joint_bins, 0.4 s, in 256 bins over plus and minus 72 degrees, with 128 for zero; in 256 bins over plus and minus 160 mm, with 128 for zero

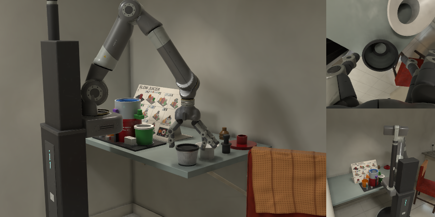R joints 25 21 -21 126 3 41 -15, 360 -295 830, 0 0 -100, 63 -78 0, 118, tips 0 -72 176, 30 124 158, 0 69 178, -30 124 158. Torso joints 674. Base. Camera -757 -1759 1317, 55 82 -17, 83 -56 -1

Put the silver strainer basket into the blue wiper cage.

128 128 128 128 128 128 128 181 128 135 128 128 127 129 128 122 128 128 128 128 128 128 128 128
